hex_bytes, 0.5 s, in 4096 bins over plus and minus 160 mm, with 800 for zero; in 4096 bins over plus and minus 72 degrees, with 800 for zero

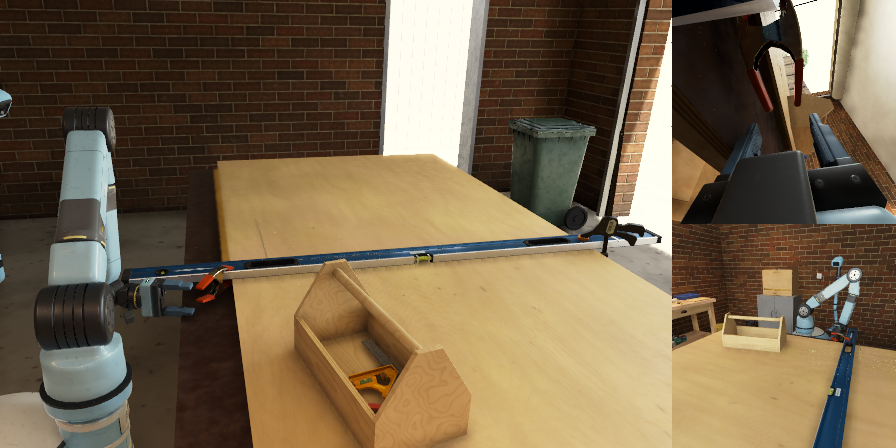R -389 731 1350, 100 2 -4, 2 -100 0, 66. Camera 787, 1 35 94, 100 -2 0

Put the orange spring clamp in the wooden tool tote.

8A17FF89D8028447FE4B6
